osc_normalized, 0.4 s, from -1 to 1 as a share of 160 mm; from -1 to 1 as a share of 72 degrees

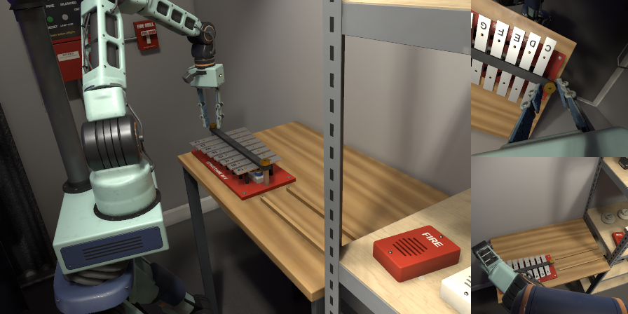R 313 418 100, 0 0 -100, -78 62 0, 36. Base. Camera 109 -840 577, 19 88 -44, 96 -25 -10

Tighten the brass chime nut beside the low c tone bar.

[0.000, 0.002, 0.000, 0.000, 0.000, 0.636, 0.47, 0.000, 0.000, 0.000]
